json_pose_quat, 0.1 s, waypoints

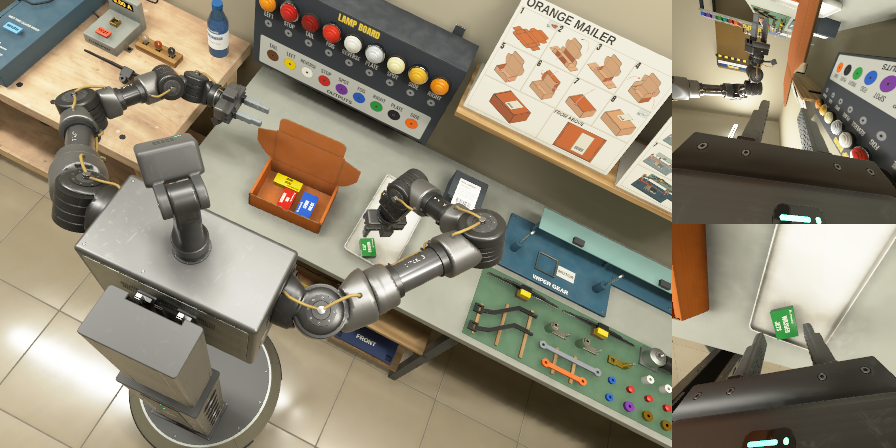R 483 -320 106, 5 4 -100, 48 -88 -1, 52. L 590 118 251, 3 -100 0, 100 3 1, 40. Base. Camera -244 -242 1369, 48 3 -88, 38 -91 18
{"right": {"position": [0.483, -0.320, 0.106], "rotation": [0.014, -0.968, -0.249, -0.030], "gripper": 0.052}, "left": {"position": [0.590, 0.118, 0.251], "rotation": [0.511, 0.494, 0.506, -0.488], "gripper": 0.040}, "base": [0.000, 0.000, 0.000]}

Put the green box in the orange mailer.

{"right": {"position": [0.483, -0.320, 0.101], "rotation": [0.013, -0.968, -0.248, -0.031], "gripper": 0.061}, "left": {"position": [0.590, 0.118, 0.252], "rotation": [0.510, 0.497, 0.506, -0.486]}, "base": [0.000, 0.000, -0.001]}
